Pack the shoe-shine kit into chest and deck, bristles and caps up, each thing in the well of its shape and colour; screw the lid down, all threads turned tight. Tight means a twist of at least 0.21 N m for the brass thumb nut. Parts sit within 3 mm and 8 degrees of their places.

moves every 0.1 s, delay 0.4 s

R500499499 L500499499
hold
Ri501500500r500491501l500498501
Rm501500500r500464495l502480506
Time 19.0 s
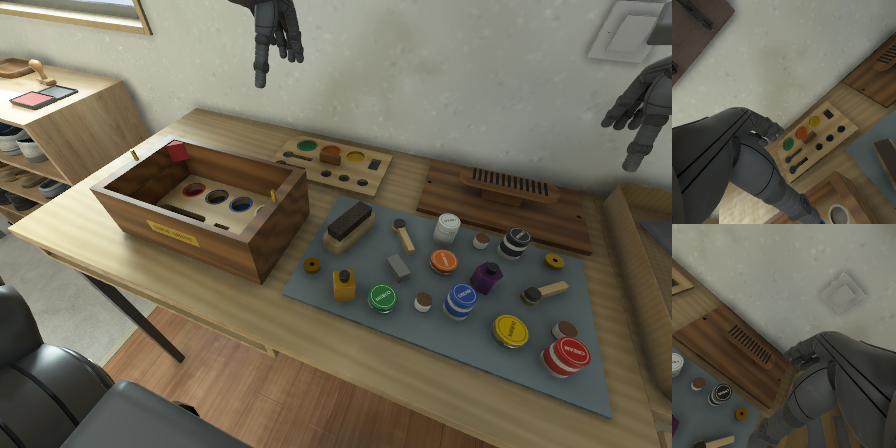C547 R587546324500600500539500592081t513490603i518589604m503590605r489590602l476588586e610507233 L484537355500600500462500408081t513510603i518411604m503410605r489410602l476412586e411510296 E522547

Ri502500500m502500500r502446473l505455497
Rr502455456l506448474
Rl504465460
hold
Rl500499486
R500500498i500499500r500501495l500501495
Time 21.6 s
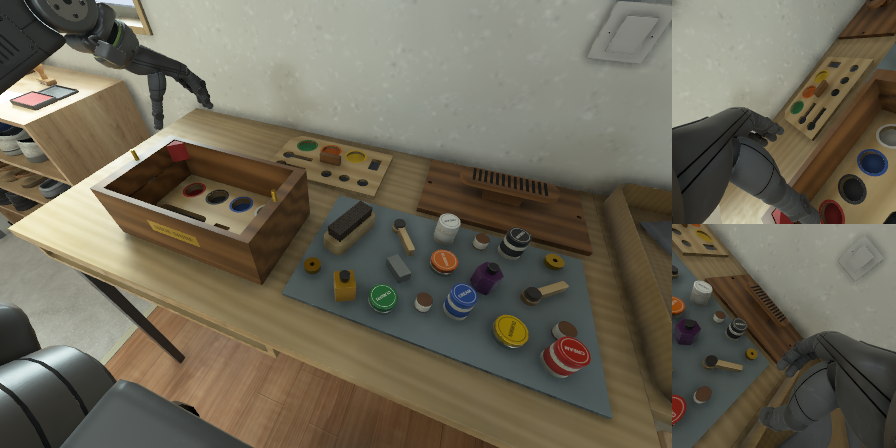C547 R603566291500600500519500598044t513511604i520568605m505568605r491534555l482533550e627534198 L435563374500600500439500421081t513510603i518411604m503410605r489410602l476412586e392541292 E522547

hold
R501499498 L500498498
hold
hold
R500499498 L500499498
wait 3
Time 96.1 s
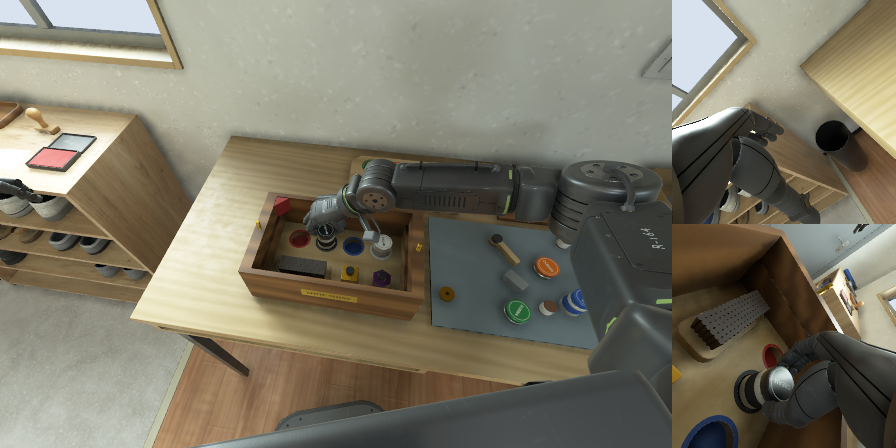C554 R498637340502598519400500508033t513518604i520564605m505563605r492536547l482535543e587573305 L368600321500600500488500401081t513510603i518411604m503410605r489410602l476412586e373547225 E491554

R501505499
R501503499
hold
hold
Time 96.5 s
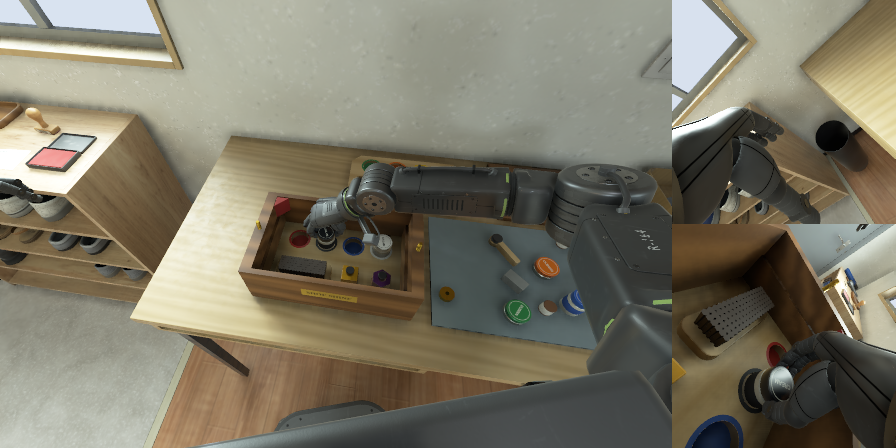C554 R498639340502598519400500508033t513518604i520564605m505563605r492536547l482535543e586574305 L368600321500600500488500401081t513510603i518411604m503410605r489410602l476412586e373547225 E491554

Rt500512497i499493499m500494498
Rt500504500i500498500m500498500
Rt500499500i500501500m500501500
Rt500499500i500502500m500501500
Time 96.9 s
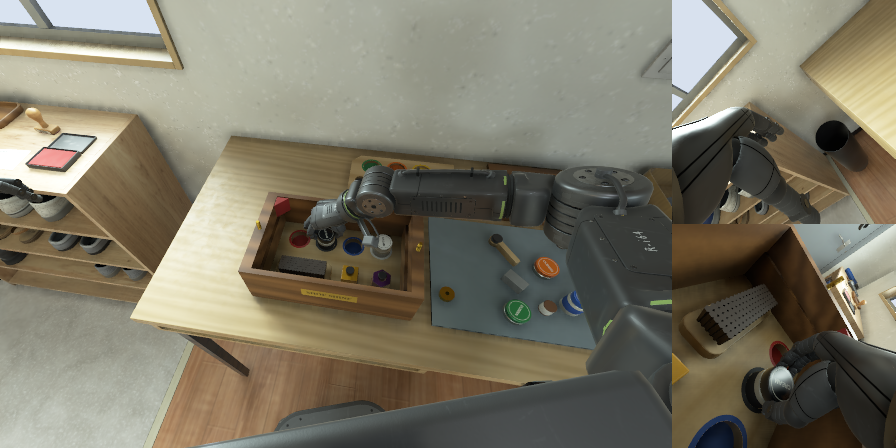C554 R498641340502598519400500508035t513517604i520564605m505563605r492536547l482535543e586574305 L368600321500600500488500401081t513510603i518411604m503410605r489410602l476412586e373547225 E491554

Rt500499500i500502500m500502500
Rt500498500i500502500m500502500
Rt500493500i500505500m500506500r500499501l500499501
Ri500504500r500499504l500500502
Ri500502500m500503500r500499503l500498504
Rr500498503l500499502
Rm500500501r500499504l501498503
Rr500499504l501499503
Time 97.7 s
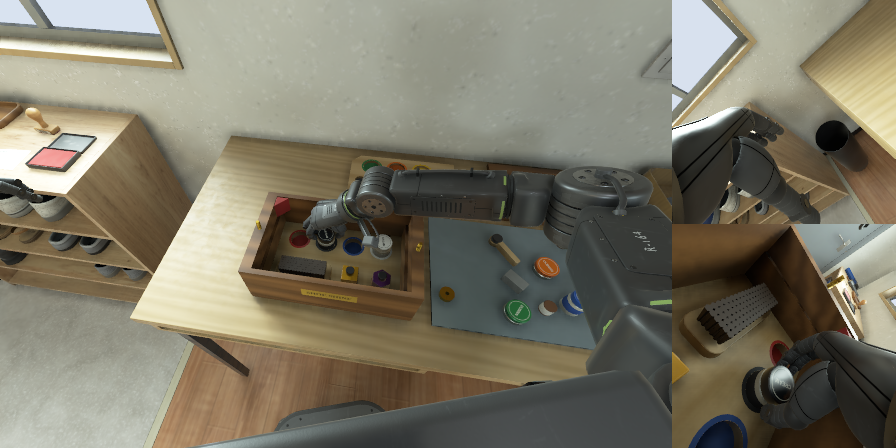C554 R498641340502598519400500508046t513511604i520570605m505569605r492535549l482535544e586574305 L368600321500600500488500401081t513510603i518411604m503410605r489410602l476412586e373547225 E491554

Rr500501503
Rr500500502
Rl500500501
hold
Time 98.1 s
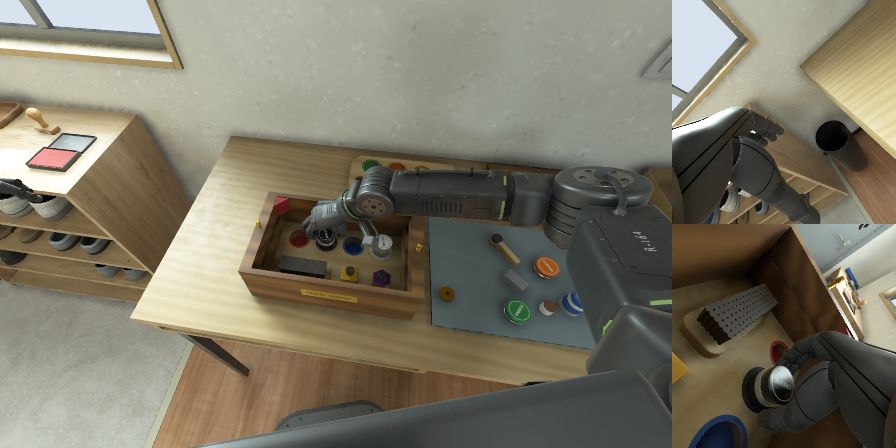C554 R498641340502598519400500508049t513509604i520570605m505570605r492534553l482533548e586574305 L368600321500600500488500401081t513510603i518411604m503410605r489410602l476412586e373547225 E491554

hold
R501486499
R502473499i500501500m500501500e505484503
R510461497
R521458493
R538462488499501500500
R553467484
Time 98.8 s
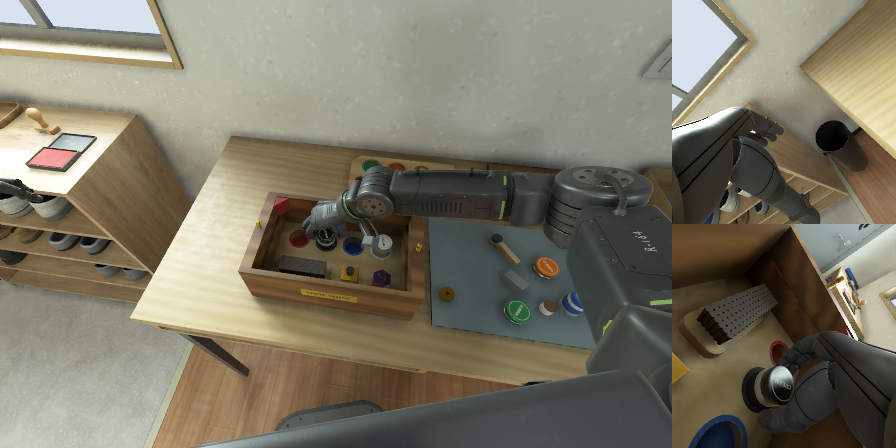C554 R498639340502598519400500508049t513509604i520570605m505570606r492534555l482532550e587573305 L368600321500600500488500401081t513510603i518411604m503410605r489410602l476412586e373547225 E491554

R564472480498501500500
R570474479498501500500
R571475478498501500500
R571476478498501500500
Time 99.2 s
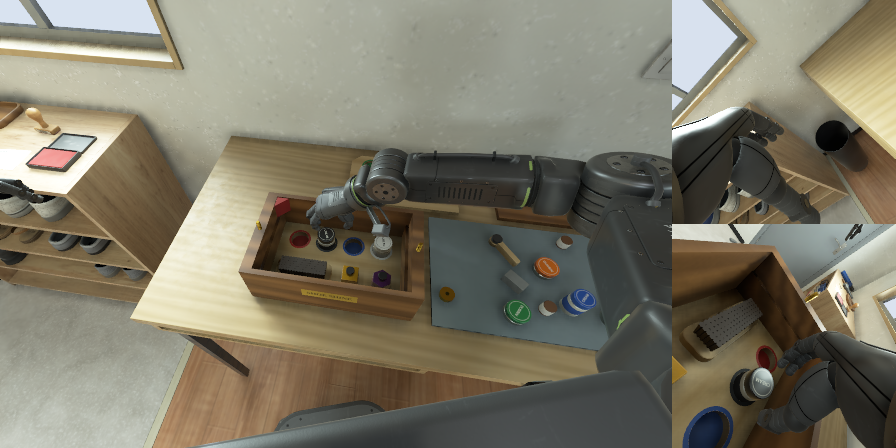C554 R503629339502598519400500508050t513509604i520571605m505570606r492534555l482532550e593567304 L368600321500600500488500401081t513510603i518411604m503410605r489410602l476412586e373547225 E491554

R572476478498502500500
R572477478
R573482478498501500500
R573490477497501500500
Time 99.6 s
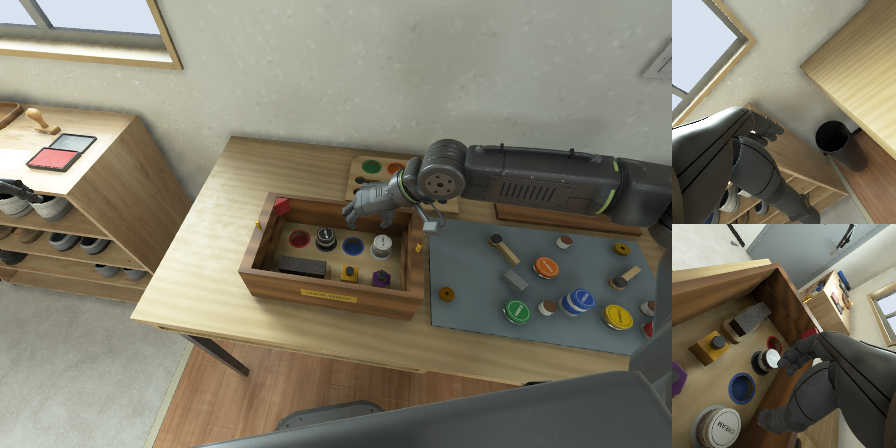C554 R525619332502598518400500509050t513509604i520571605m505570606r492534555l482532550e613560288 L368600321500600500488500401081t513510603i518411604m503410605r489410602l476412586e373547225 E491554

R574500478
R574509478498501500500
R574516478498502500500
R573520478e510489453
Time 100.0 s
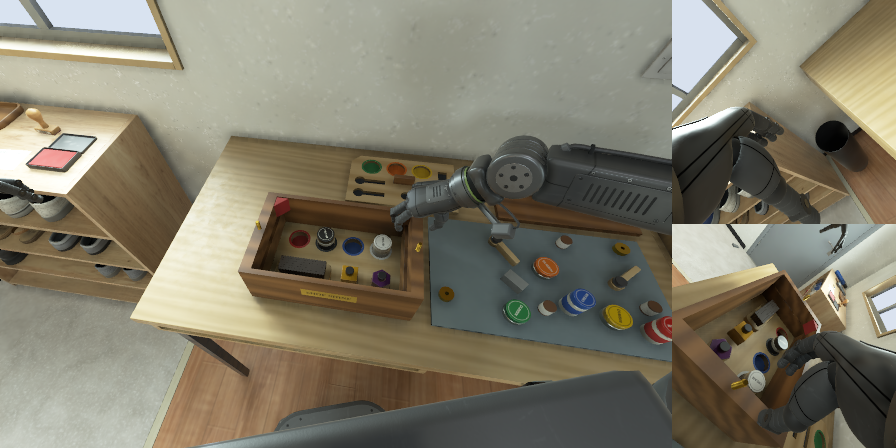C554 R547613326502599517401500511050t513509604i520571605m505570606r492534555l482532550e625554269 L368600321500600500488500401081t513510603i518411604m503410605r489410602l476412586e373547225 E491554

R573521478498502500500e506492458
R573521478e504494464
R572520478498501500500e503495469
R572520478498501500500
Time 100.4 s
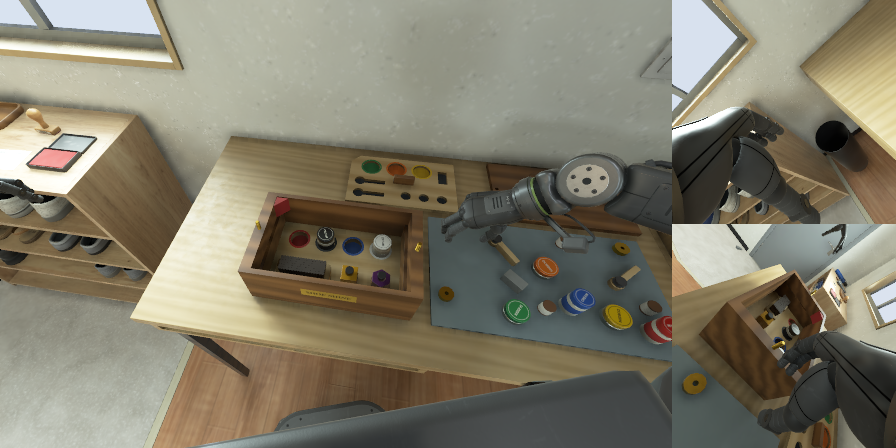C554 R569615319501599515401499512050t513509604i520571605m505570606r492534555l482532550e630549252 L368600321500600500488500401081t513510603i518411604m503410605r489410602l476412586e373547225 E491554

R572521478498502500500
R572521478
R570521478499502499500
R566521479499501499500
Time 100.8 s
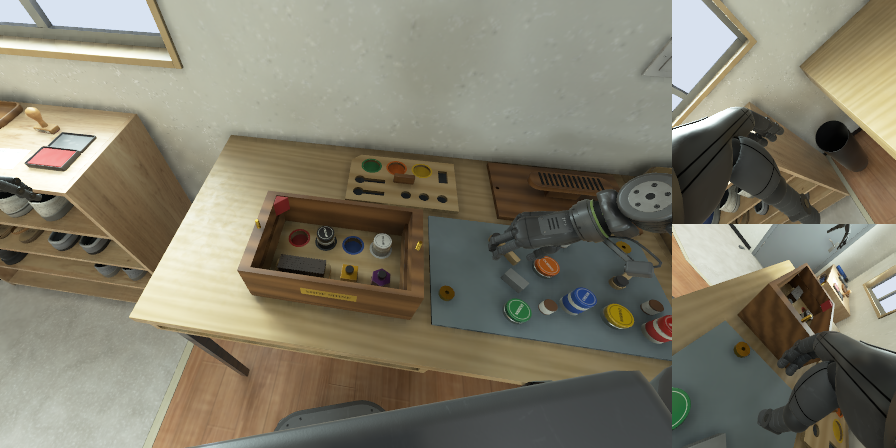C554 R588620314501599513401499514050t513509604i520571605m505570606r492534555l482532550e631547243 L368599321500600500488500401081t513510603i518411604m503410605r489410602l476412586e373547225 E491554

R555520482499501499500
R542518487
R526512492
R513507496
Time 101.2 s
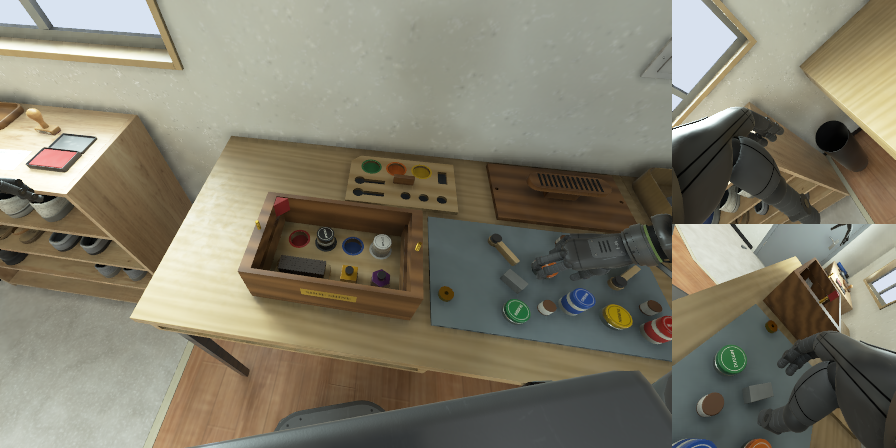C554 R612628306501599512401499515050t513509604i520571605m505570606r492534555l482532550e631547237 L368600321500600500488500401081t513510603i518411604m503410605r489410602l476412586e373547225 E491554

hold
hold
hold
hold
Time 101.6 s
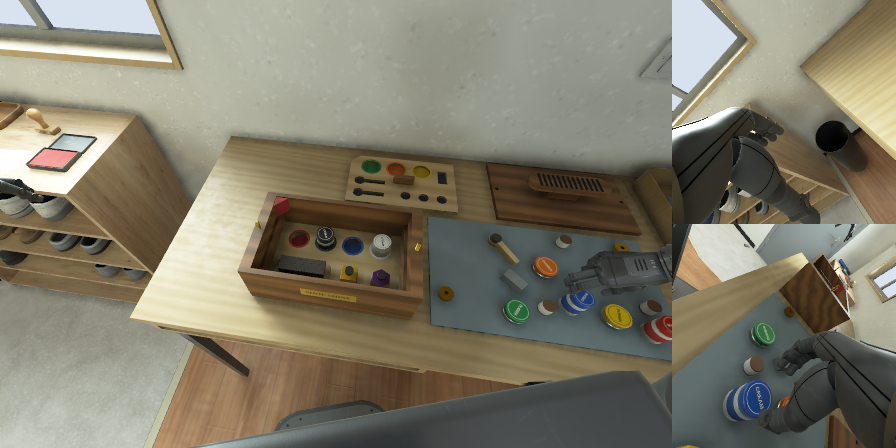C554 R625633303501599511401499516050t513509604i520571605m505570606r492534555l482532550e631548239 L368600321500600500488500401081t513510603i518411604m503410605r489410602l476412586e373547226 E491554

hold
hold
R499500499
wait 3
R500506498
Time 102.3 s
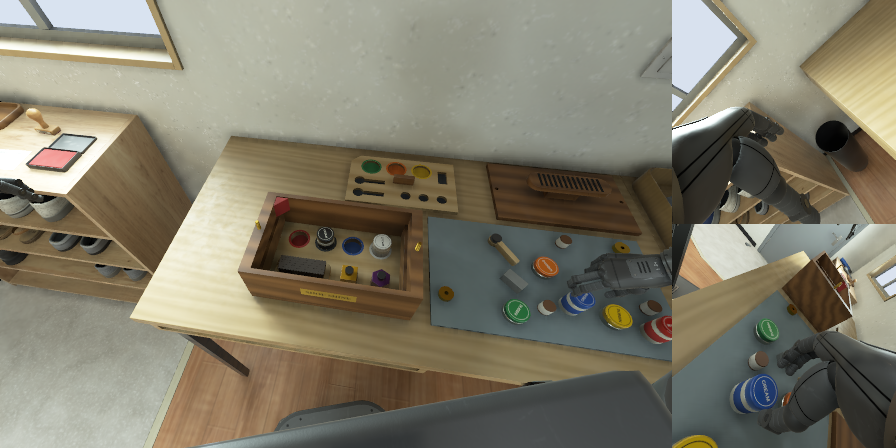C554 R626634302501599511401500516050t513509604i520571605m505570606r492534555l482532550e631548239 L368600321500600500488500401081t513510603i518411604m503410605r489410602l476412586e373547225 E491554

R501513498t500503500i500497500m500497500
R501519498i500499500m500498500
R500521499t500509500i499496500m500496499r500500499l500501499
R500517499t500501500i500499500m500499500r500500501l500500501
R500510499t500506499i500496499m500496499r500500499l500501500
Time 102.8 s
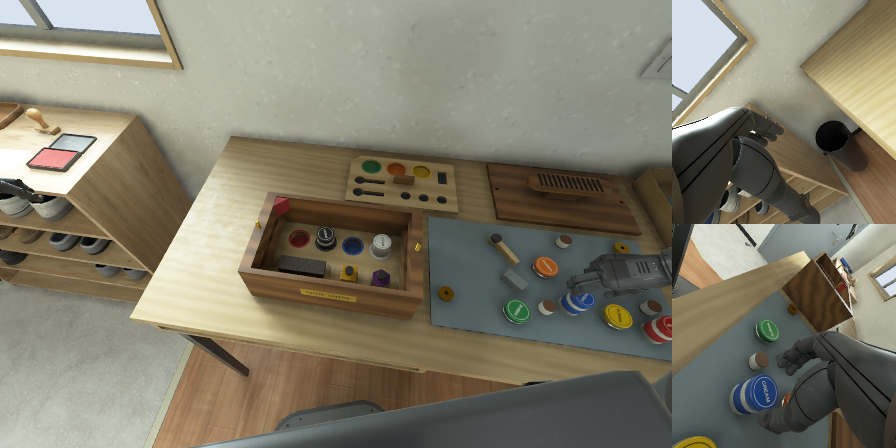C554 R625634302502599511401500516050t513509604i520571605m505570606r492534555l482532550e631548239 L368600321500600500488500401081t513510603i518411604m503410605r489410602l476412586e373547225 E491554

Rt500498500i500499500m500499500r500500501l500500501
Rt500501500i500498500m500498500
Rt500503500i500495500m500496500
Ri500495500
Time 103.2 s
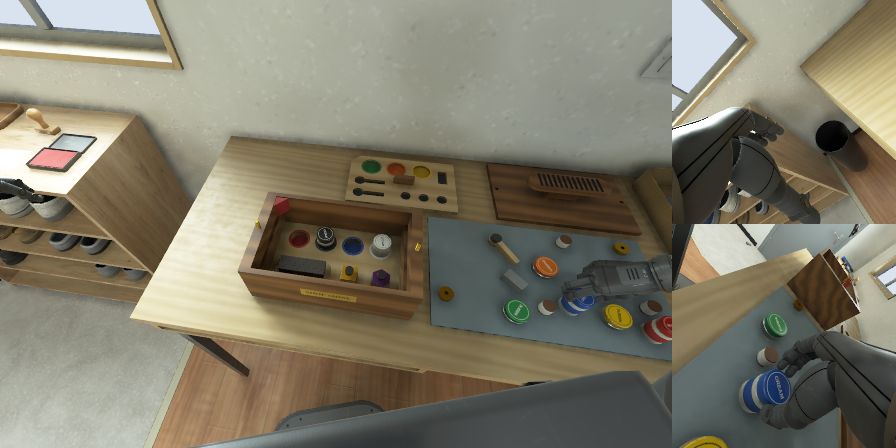C554 R626641302501599511401500516041t513514604i520568605m505567605r492534555l482533550e631550243 L368600321500600500488500401081t513510603i518411604m503410605r489410602l476412586e373547225 E491554

Ri500495500m500495500
Rt500506500i500499500m500499500r500500499
Rt501513498i499496499m500496499r500500498l500500498
Rt501519496i499493499m500493498r500500497l501500498
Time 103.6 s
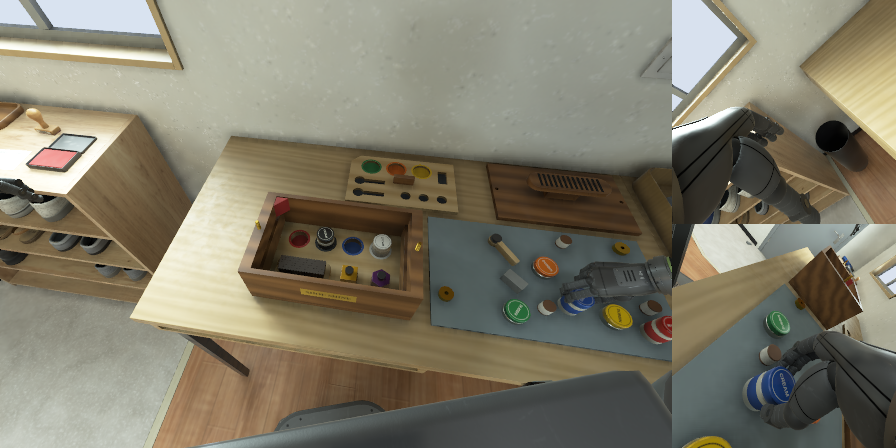C554 R626641302501599511401500516037t513515604i520564605m505564605r492534556l482533550e631550244 L368600321500600500488500401081t513510603i518411604m503410605r489410602l476412586e373547225 E491554

hold
Rt501518495i499490498m500490497r500500498l501501498
Rt501518496i499489498r500500498
Rr500500498l500500498
Rr500500498l500500498
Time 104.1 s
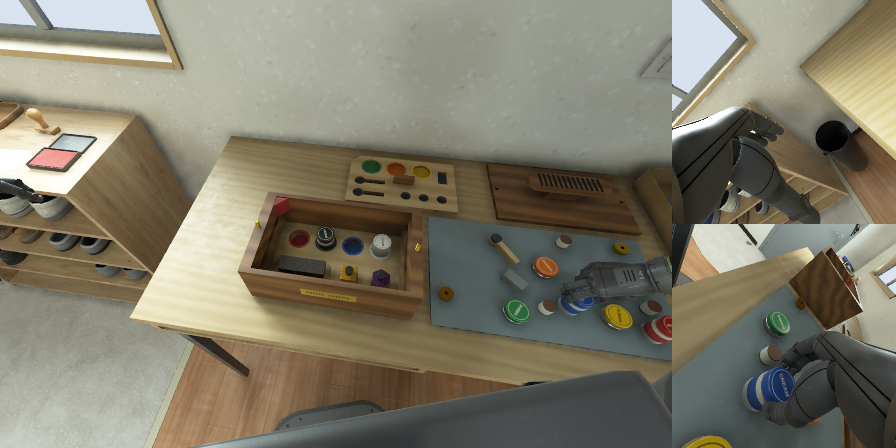C554 R626641302501599511401500516034t513517604i520564605m505563605r492534553l482533548e631550244 L368600321500600500488500401081t513510603i518411604m503410605r489410602l476412586e373547225 E491554

hold
R500498499r500500498l500500498
R498488500
R494476501500499500500
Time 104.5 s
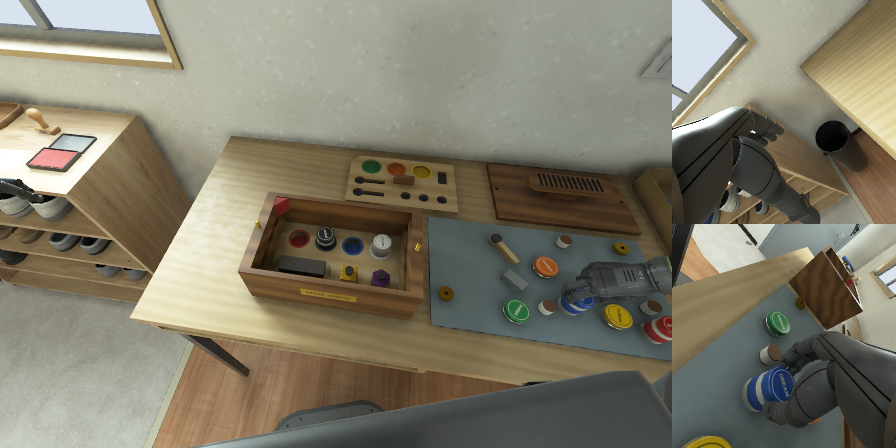C554 R626641302501599511401500516033t513517604i520563605m506563605r492533551l482534546e631550244 L368600321500600500488500401081t513510603i518411604m503410605r489410602l476412586e373547225 E491554

R482466504500497500500t502518495i498491498r500501498l500501499
R469461508500495500500
R454462513500492500500
R444466516500490500500
R437470519500489500500
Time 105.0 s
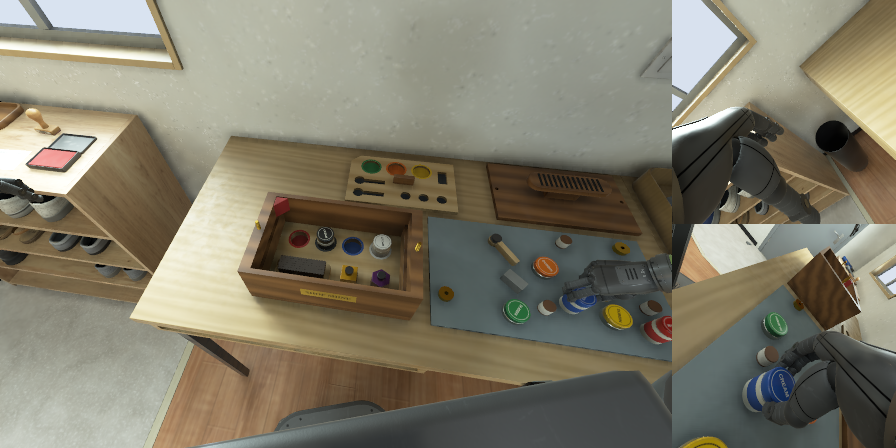C554 R625639302502599511401500516033t513517604i520563605m506563605r492533549l482533544e631549242 L368600321500600500488500401081t513510603i518411604m503410605r489410602l476412586e373547225 E491554

R435473519500488500500r499501499l500501499
R434474519500488501500
R434474519500488501500
R434474519500489501500
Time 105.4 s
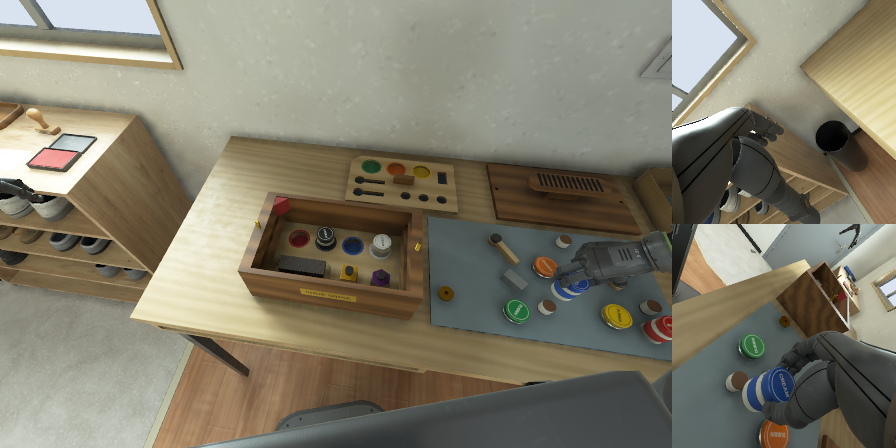C554 R614628306501599511400500509033t513517604i520563605m505563605r492534548l482535544e631547239 L368600321500600500488500401081t513510603i518411604m503410605r489410602l476412586e373547226 E491554

R434474519500489501500
R434474519500488501500
R434474519500488501500
R434474519500488501500
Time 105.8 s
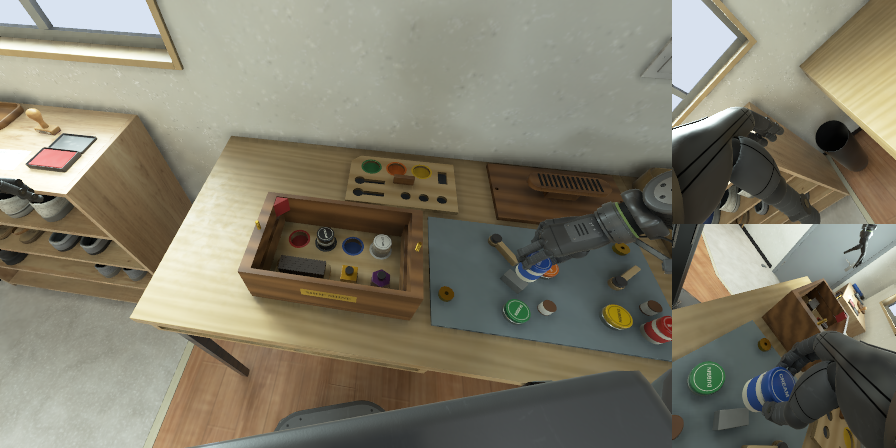C554 R594619312500599510400501496033t513517604i520563605m505563605r491535547l482535543e631548245 L368600321500600500488500401081t513510603i518411604m503410605r489410602l476412586e373547225 E491554

R433474519501488501500e482506555
R433477519501488500500e476504558
R433482519501488500500e471502560
R434495519500489500500
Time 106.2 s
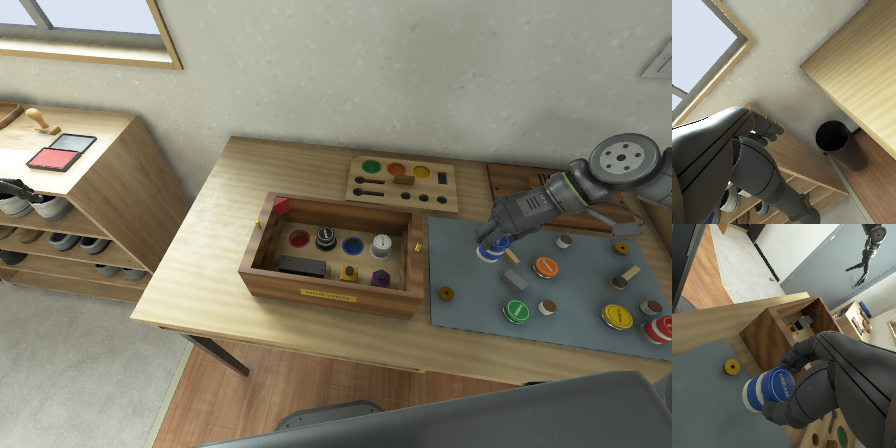C554 R571611319499600510402500482033t513517604i520563605m505563605r491535547l482536543e628551261 L368600321500600500488500401081t513510603i518411604m503410605r489410602l476412586e373547225 E491554

R436510518500489501500
R440526517500489501500
R444537516501490501500
R446545515501491501500
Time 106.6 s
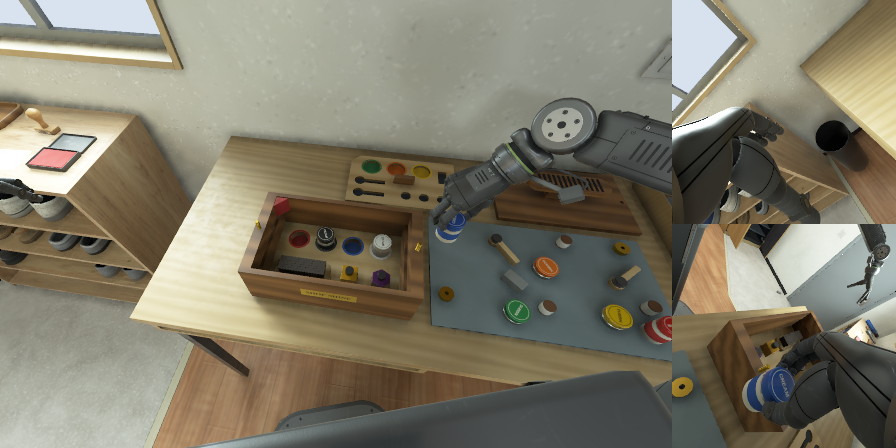C554 R553605325498599510404500471033t513517604i520563605m505563605r491535547l482536543e623552274 L368600321500600500488500401081t513510603i518411604m503410605r489410602l476412586e373547225 E491554

R449548515501491500500
R453551513501492500500e452525533
R460551511501493500500e455526526
R471547507501495501500e465523517
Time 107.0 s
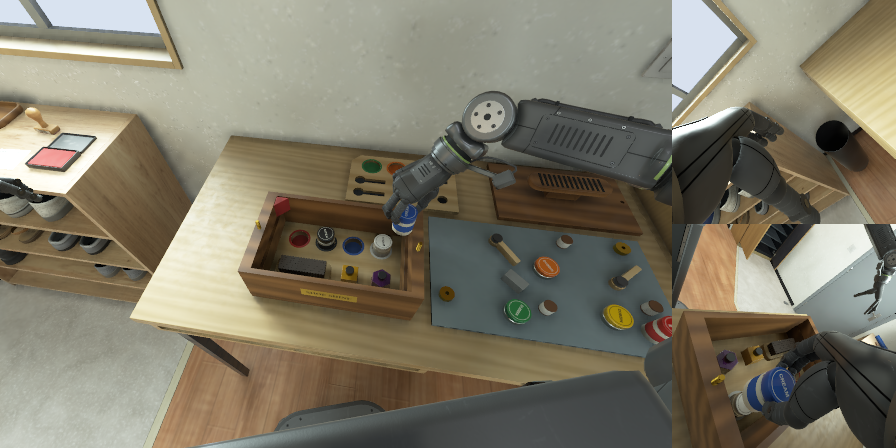C554 R534609331496600509408500460033t513517604i520563605m505563605r491535547l482536543e611556291 L368599321500600500488500401081t513510603i518411604m503410605r489410602l476412586e373547225 E491554

R481539504501496501500
R491526502
hold
hold
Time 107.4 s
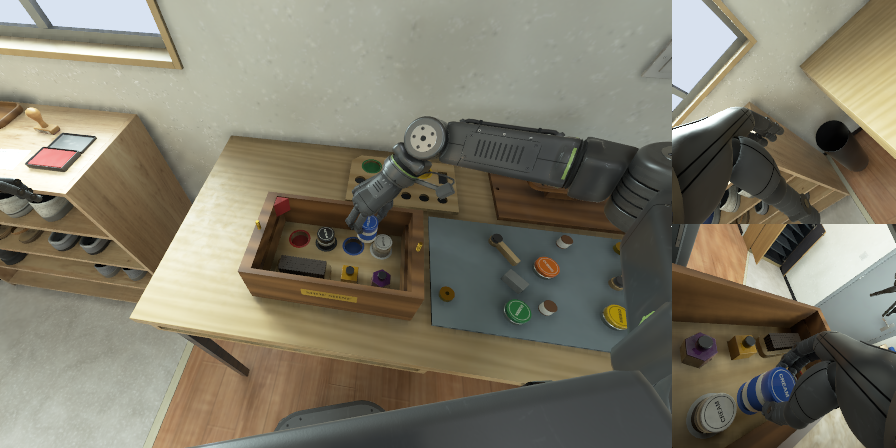C554 R517627336496600508413500451033t513517604i520563605m505563605r491535547l482536543e594565303 L368600321500600500488500401081t513510603i518411604m503410605r489410602l476412586e373547224 E491554

hold
hold
hold
hold
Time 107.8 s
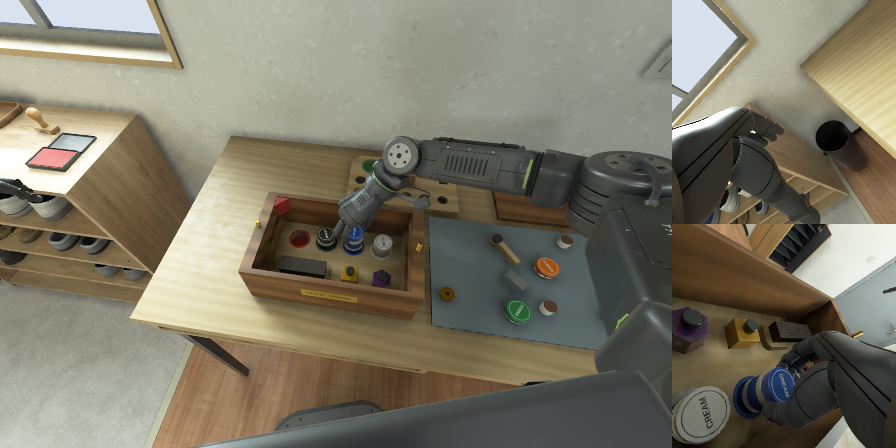C554 R513635337495600508414500449033t513517604i520563605m505563605r491535547l482536543e590569305 L368600321500600500488500401081t513510603i518411604m503410605r489410602l476412586e373547224 E491554

hold
R502499499
hold
R502499499
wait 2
R502500499
R502503499
